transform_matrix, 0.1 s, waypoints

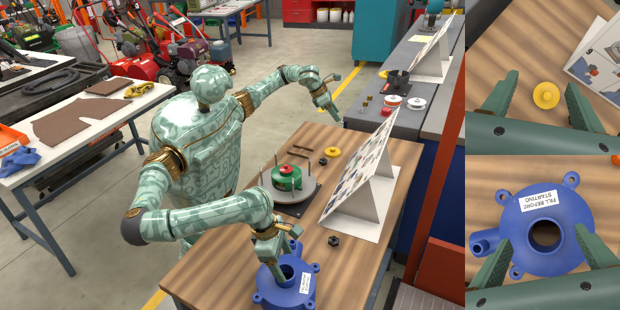R 593 -315 989, 29 9 -95, 28 -96 0, 78. L 461 414 1025, 48 23 -84, 44 -90 1, 60. Base. Camera 864 -778 1717, -53 63 -57, 82 56 -13
right matrix: 0.915 0.282 0.289 0.593 0.268 -0.960 0.087 -0.315 0.302 -0.002 -0.953 0.989; gripper: 0.078
left matrix: 0.759 0.435 0.485 0.461 0.370 -0.900 0.229 0.414 0.536 0.006 -0.844 1.025; gripper: 0.060
base: 0.000 0.000 0.000

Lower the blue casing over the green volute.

right matrix: 0.915 0.282 0.289 0.593 0.268 -0.960 0.086 -0.315 0.302 -0.002 -0.953 0.964
left matrix: 0.758 0.435 0.485 0.461 0.370 -0.900 0.229 0.414 0.536 0.006 -0.844 1.024
base: 0.000 0.001 0.001
